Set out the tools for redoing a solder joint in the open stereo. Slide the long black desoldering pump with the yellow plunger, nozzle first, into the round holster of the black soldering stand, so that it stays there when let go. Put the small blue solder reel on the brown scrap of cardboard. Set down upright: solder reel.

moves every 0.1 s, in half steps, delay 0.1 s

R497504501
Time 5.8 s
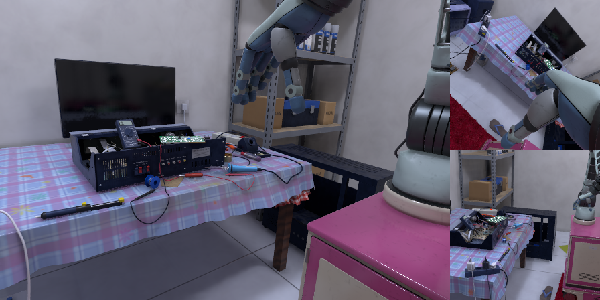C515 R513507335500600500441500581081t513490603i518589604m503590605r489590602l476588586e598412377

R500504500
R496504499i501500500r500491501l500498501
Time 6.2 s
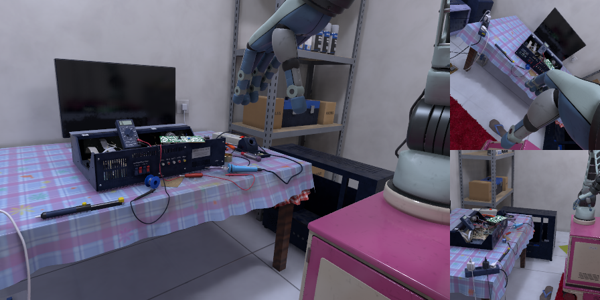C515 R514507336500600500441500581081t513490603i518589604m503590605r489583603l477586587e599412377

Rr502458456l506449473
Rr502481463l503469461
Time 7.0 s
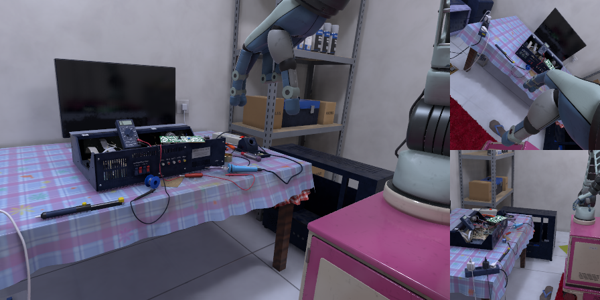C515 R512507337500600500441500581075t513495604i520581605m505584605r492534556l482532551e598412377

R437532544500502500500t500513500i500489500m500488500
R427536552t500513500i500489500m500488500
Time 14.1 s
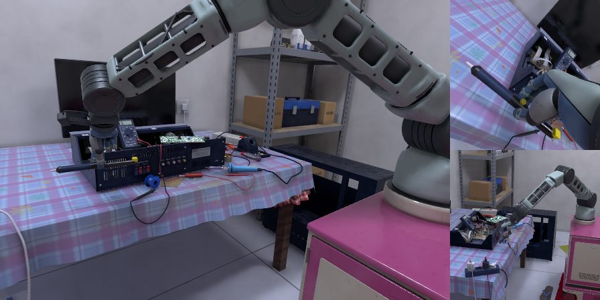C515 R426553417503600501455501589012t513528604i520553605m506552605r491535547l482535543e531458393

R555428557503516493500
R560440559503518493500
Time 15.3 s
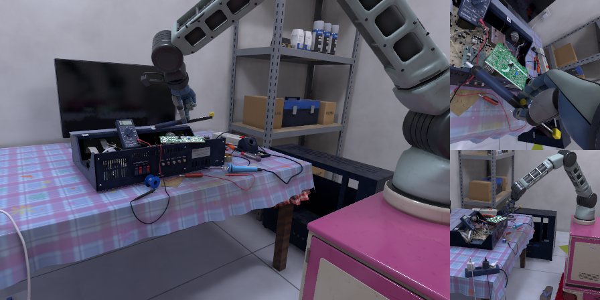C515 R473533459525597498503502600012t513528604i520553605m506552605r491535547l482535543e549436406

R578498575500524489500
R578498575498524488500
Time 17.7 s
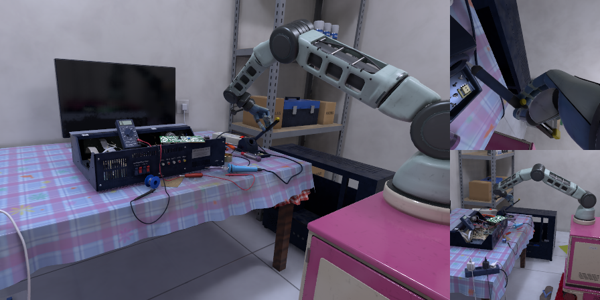C515 R549554551536577447583500556012t513528604i520553605m506552605r491535547l482535543e550471474

hold
Rt501514496i499492497m499492497r500501500
hold
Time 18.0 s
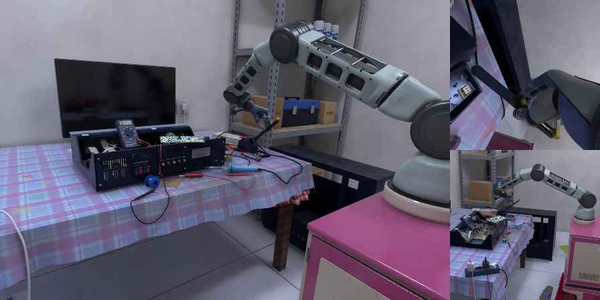C515 R549554551536577447583500556012t513528604i520553605m506552605r491535547l482535543e550471474

hold
R496500499
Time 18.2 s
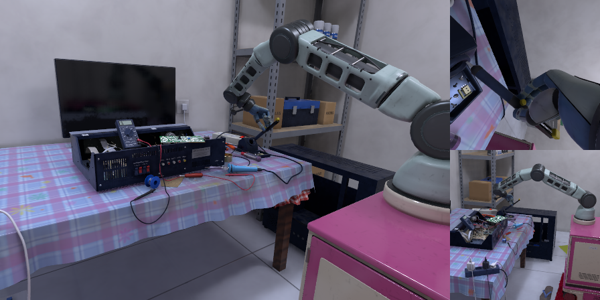C515 R549554551536577447583500556012t513527605i520552605m505552605r491536547l482535543e550471474

hold
hold
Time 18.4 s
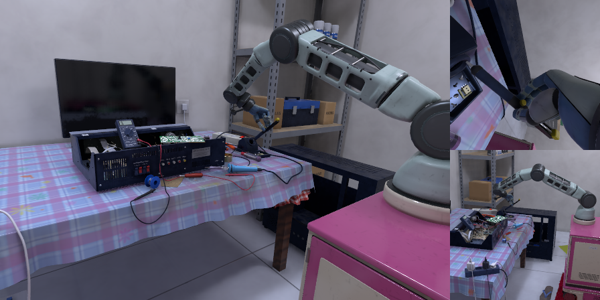C515 R548553551536577447583500556012t513527605i520552605m505552605r491536547l482535543e550471474

hold
R491510494t502516495
R486518492
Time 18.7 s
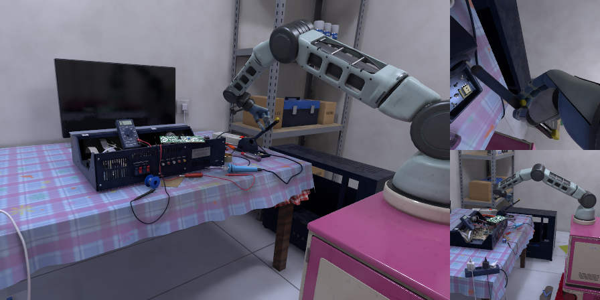C515 R548553551536577447583500556012t513527605i520552605m505552605r491536547l482535543e550471474

R484518496
R490514503
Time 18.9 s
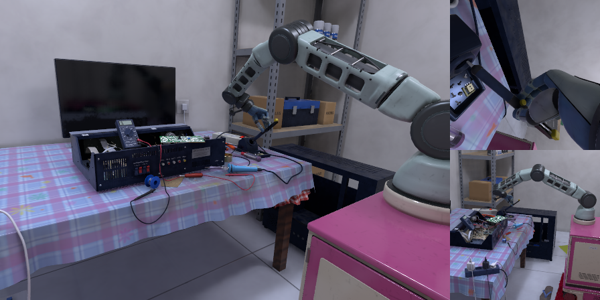C515 R547555550536577447583500556012t513527605i520552605m505552605r491536547l482535543e549471474

R494510504
hold
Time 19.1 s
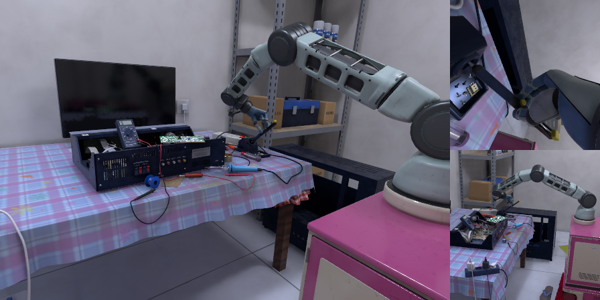C515 R546556550536577447583500556012t513527605i520552605m505552605r491536547l482535543e549473474

hold
hold
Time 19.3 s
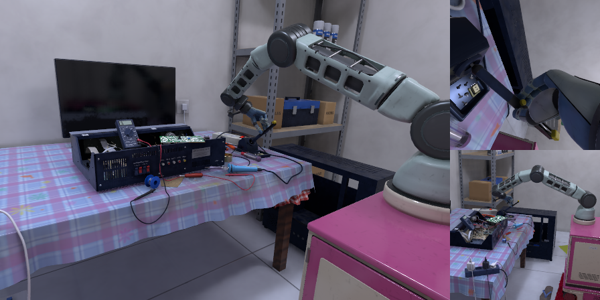C515 R546557551536577447583500556012t513527605i520552605m505552605r491536547l482535543e548473475

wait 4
R497504501
R493504501
R492508503t500515495
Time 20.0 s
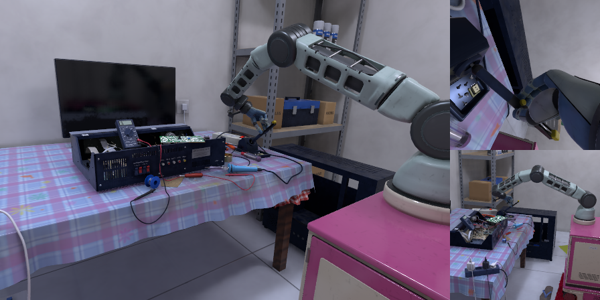C515 R546557551536577447583500556012t513527605i520552605m505552605r491536547l482535543e548474475

R493510506
R494510509
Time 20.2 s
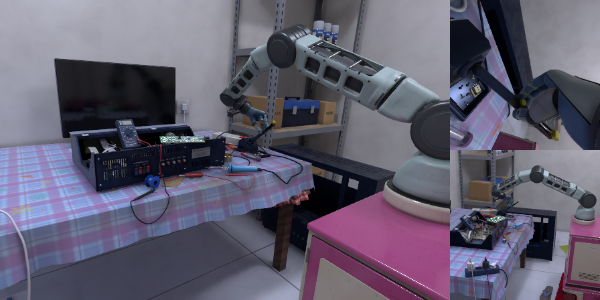C515 R545557551536577447583500556012t513527605i520552605m505552605r491536547l482535543e548474475

R493508508
R494508504
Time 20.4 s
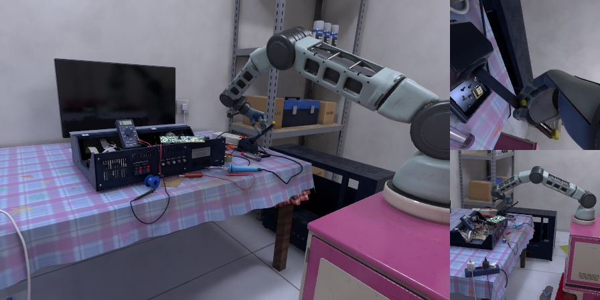C515 R544558552536577447583500556012t513527605i520552605m505552605r491536547l482535543e548476476

hold
hold
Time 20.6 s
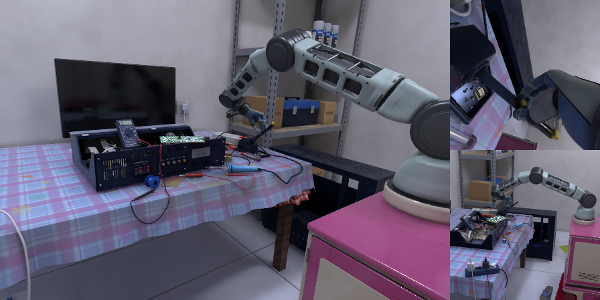C515 R544559553536577447583500556012t513527605i520552605m505552605r491536547l482535543e548477476

hold
R493510508
R486520518
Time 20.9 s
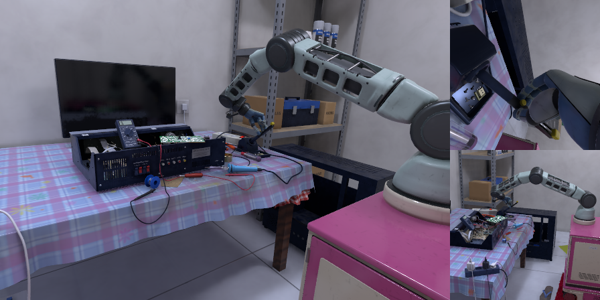C515 R544559553536577447583500556012t513527605i520552605m505552605r491536547l482535543e548477476

R485526522
R485526522
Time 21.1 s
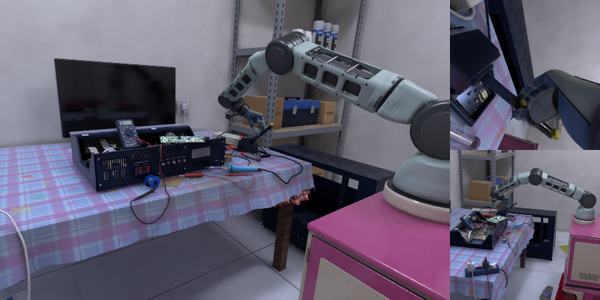C515 R542560555536577447583500556012t513527605i520552605m505552605r491536547l482535543e548480478

R486522518
R488520514
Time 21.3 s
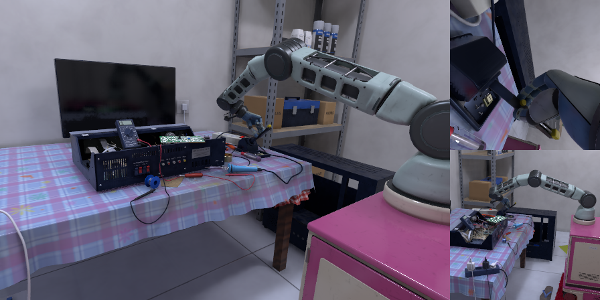C515 R541563557536577447583500556012t513527605i520552605m505552605r491536547l482535543e548485480

R493512508
hold
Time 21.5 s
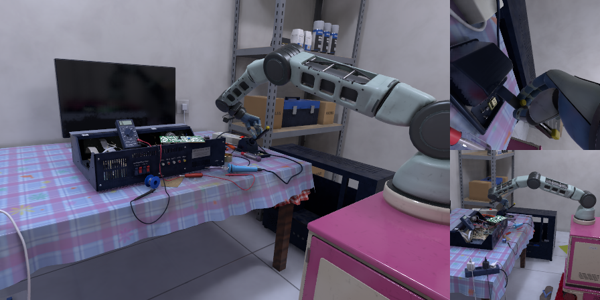C515 R540565559536577447583500556012t513527605i520552605m505552605r491536547l482535543e548488482

hold
hold
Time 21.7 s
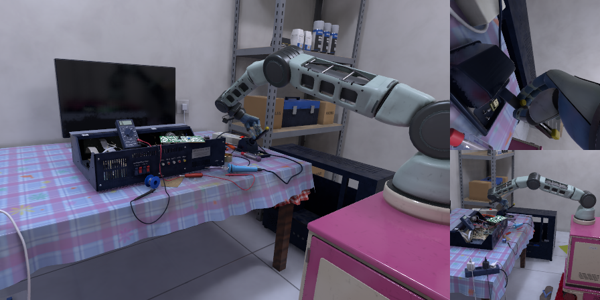C515 R540565559536577447583500556012t513527605i520552605m505552605r491536547l482535543e548489482

Rt500508498i500497499m500497499
Rt500499500i500499500m500499500
Rt500498500i500501500m500501500
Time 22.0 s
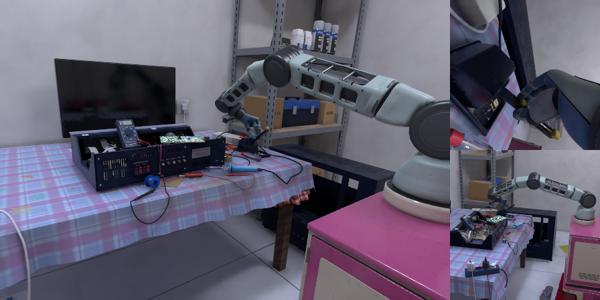C515 R540565559536577447583500556012t513527605i520552605m505552605r491536547l482535543e548489482

Rt500498500i500503500m500503500
Rt500497500i500504500m500504500
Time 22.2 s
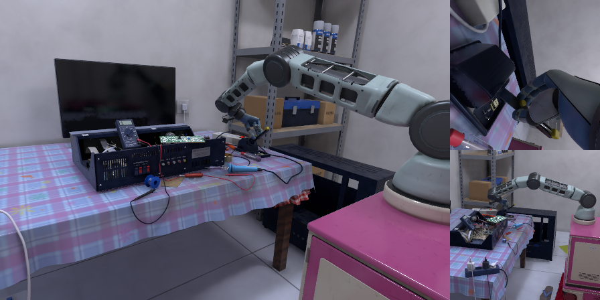C515 R540565559536577447583500556015t513525605i520553605m505552606r491536547l482535543e548489482

Rt500492500i500508500m500508500r500500501l500500501
Rt500493499i500505500m500506499r500497503l501497503
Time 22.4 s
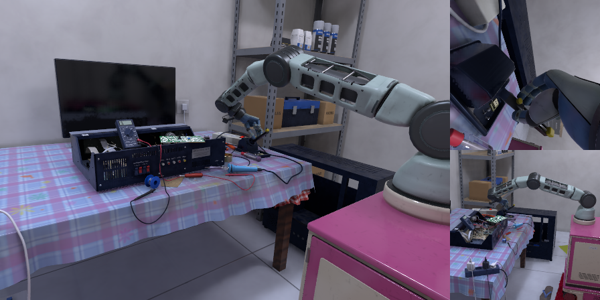C515 R540565559536577447583500556018t513524605i520555605m505555606r491536547l482535543e548489482

Rt500496499i500503500r500498505l500499503
Rm500501500r500499503l500499505
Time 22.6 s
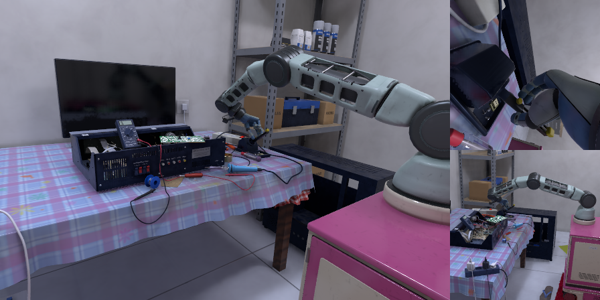C515 R540565559536577447583500556028t513519605i520560605m505560605r492535548l482534544e548489482

Rr500500502
R496492505t500498500i500503500m500502500r500500502l501499503
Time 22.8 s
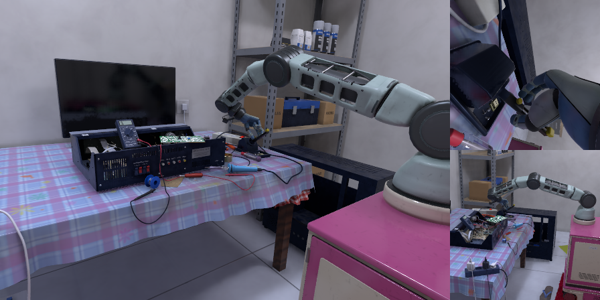C515 R540565559536577447583500556030t513518604i520560605m506561605r492534551l482534547e548489482

R488474513m500502500l501499502
R482456517r500500502
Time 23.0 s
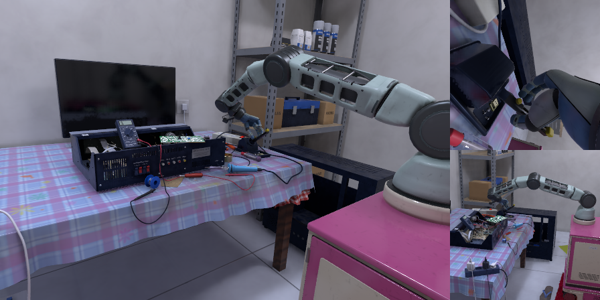C515 R539564559536577447583500556031t513517604i520561605m506561605r492533552l482533549e548489482

R480444513500496500500r500500502l500500501
R477440488500486500500
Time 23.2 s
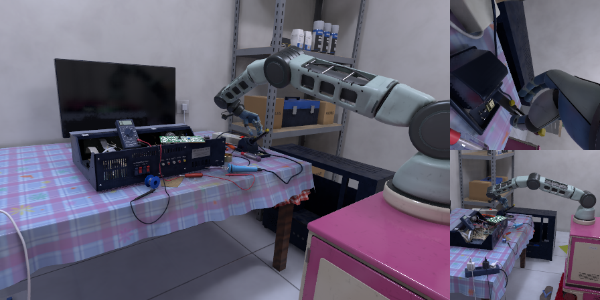C515 R538559561536577447583500556034t513516604i520563605m506563605r492533553l482533550e549490483

R479448446503476499500r500500501
R481454415503468499500
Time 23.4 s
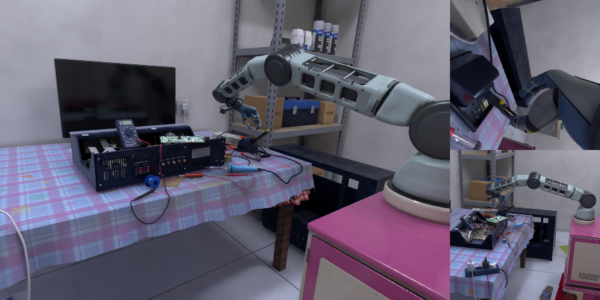C515 R535553561538577449580500560034t513516604i520563605m506563605r492533555l482533550e548486481

R483458403503464499500
R480460399503462499500
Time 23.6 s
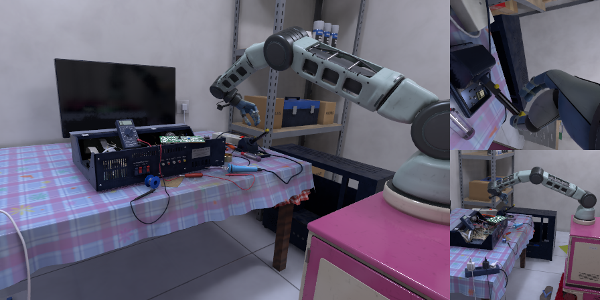C515 R534547552544577454573499568034t513516604i520563605m506563605r492533555l482533550e545473470

R478462399503462497500e510400401
R477466398503462497500e517412405
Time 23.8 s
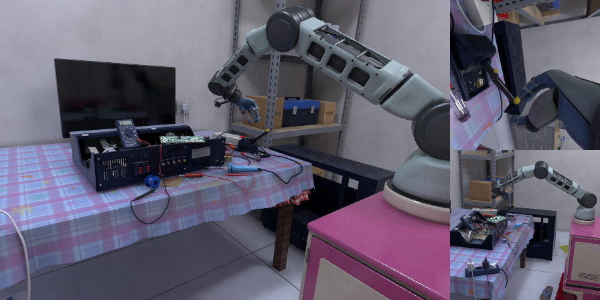C515 R532543542550578462563498578034t513516604i520563605m506563605r492533555l482533550e544461458

R473474403503464499500
R463480405503464499500
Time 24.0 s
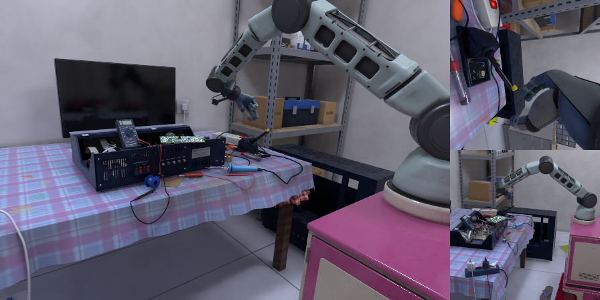C515 R530539531556577471550496586034t513516604i520563605m506563605r492533555l482533550e546451447

R457488405503464499500
R448496405502464501500
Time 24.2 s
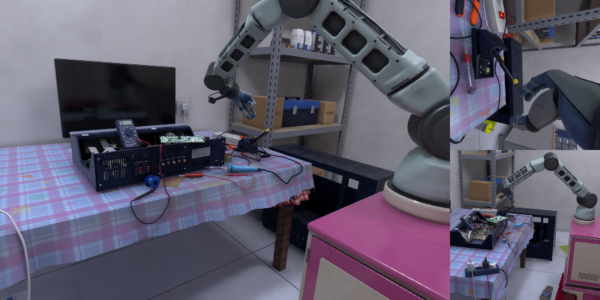C515 R526536521560578480538495592034t513516604i520563605m506563605r492533555l482533550e547444438

R441504407502462501500
R438510412503464499500
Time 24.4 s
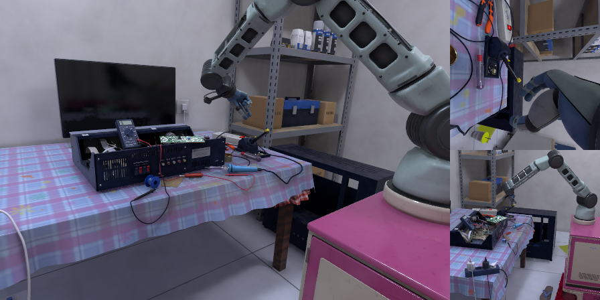C515 R521535510562578489524494597034t513516604i520563605m506563605r492533555l482533550e548440429

R435514411503464499500
R432516412502464501500
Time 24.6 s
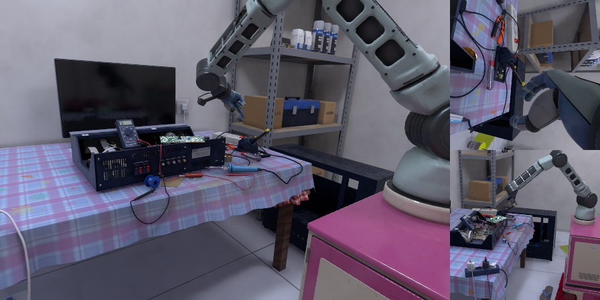C515 R514536501563578498511493599034t513516604i520563605m506563605r492533555l482533550e548438422

R430516411502464501500
R433516410504464501500
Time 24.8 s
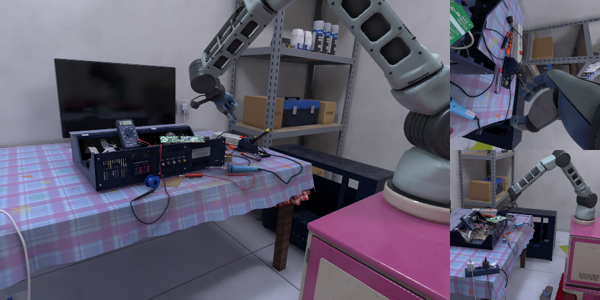C515 R507537492562578508497493600034t513516604i520563605m506563605r492533555l482533550e548437416

R436516414504464501500
R433516410502462501500
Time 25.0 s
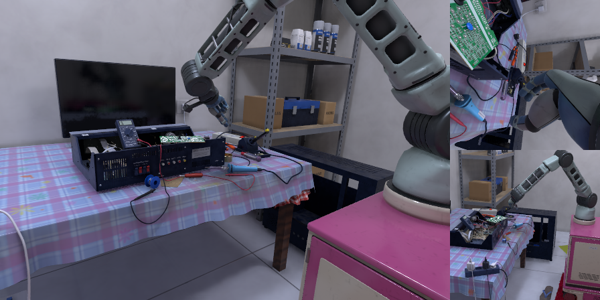C515 R500539483560578517484491598034t513516604i520563605m506563605r492533555l482533550e548437410

R435516415502464501500
R434520417502464501500
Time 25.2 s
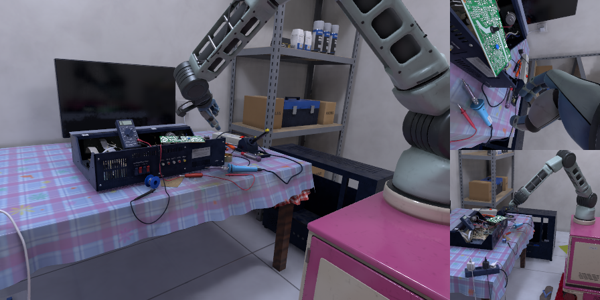C515 R492540474557578526470490595034t513516604i520563605m506563605r492533555l482533550e547437405

R432524418504462501500
R431528425504462501500
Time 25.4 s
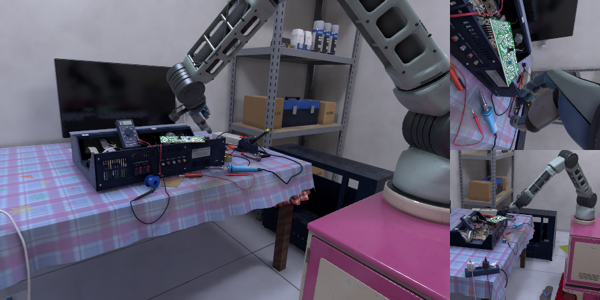C515 R485542465552578534457489590034t513516604i520563605m506563605r492533555l482533550e547438400

R429534430502464501500
R428542438502464501500
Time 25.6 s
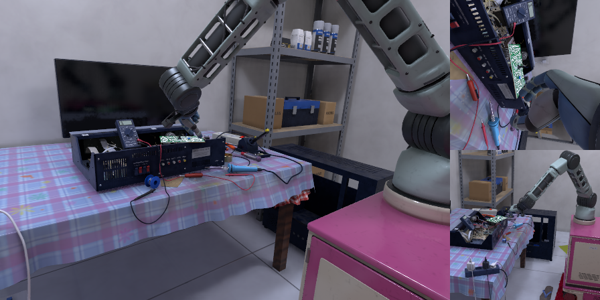C515 R477544457546578543444488582034t513516604i520563605m506563605r492533555l482533550e545440395

R426550444501462503500
R425556450501462503500
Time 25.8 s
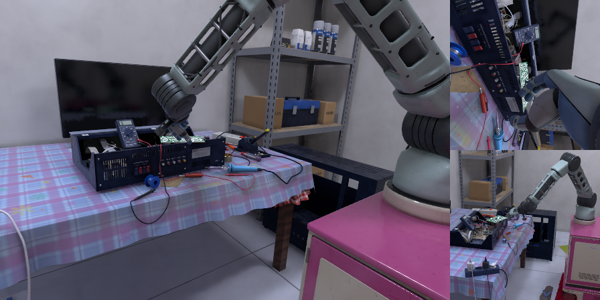C515 R469548450540577549434487574034t513516604i520563605m506563605r492533555l482533550e543443392

R423560456501462503500
R429560463501464503500
